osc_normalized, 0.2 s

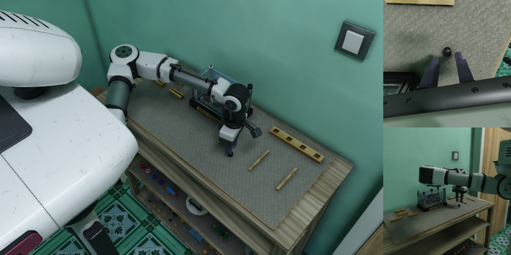R 632 -98 60, -1 0 -100, -97 -26 0, 30. Base. Camera 65 -507 946, 45 48 -75, 70 -72 -4

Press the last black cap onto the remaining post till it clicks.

[-0.001, -0.007, -0.025, 0.000, 0.000, 0.000, 0.45, 0.000, 0.000, 0.000]
